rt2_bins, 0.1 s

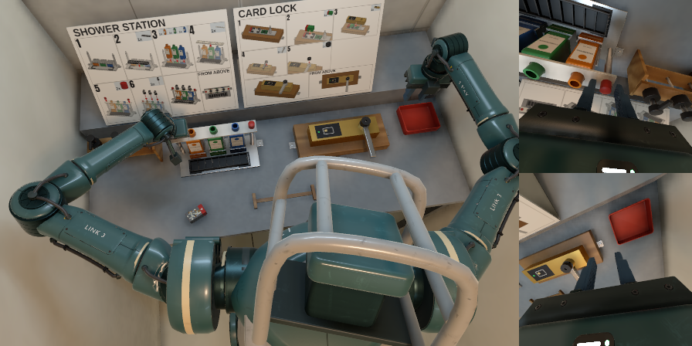R 581 -357 190, 1 0 -100, 0 -100 0, 34. L 479 352 145, 35 4 -94, -15 99 -1, 34. Base. Camera 8 100 1089, 35 0 -94, 0 -100 0

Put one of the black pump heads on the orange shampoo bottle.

0 128 128 128 128 128 128 176 124 129 138 124 130 137 140 128 128 128
